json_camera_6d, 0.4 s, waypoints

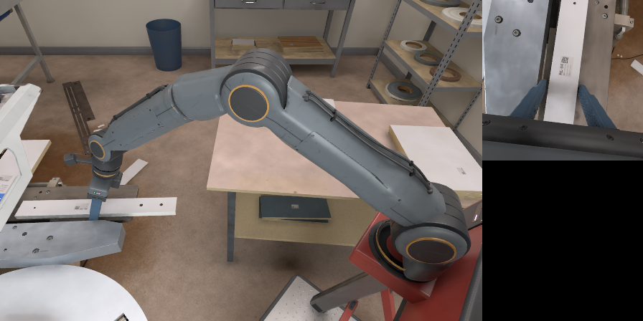R -432 139 904, -41 67 62, -6 -70 71, 66. Camera 939, 4 -72 -69
{"arm": {"position": [-0.432, 0.139, 0.904], "rotation": [-0.908, -0.260, -0.328, -0.058, -0.698, 0.714], "gripper": 0.066}}

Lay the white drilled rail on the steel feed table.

{"arm": {"position": [-0.428, 0.114, 0.883], "rotation": [-0.907, -0.264, -0.328, -0.059, -0.693, 0.719], "gripper": 0.066}}
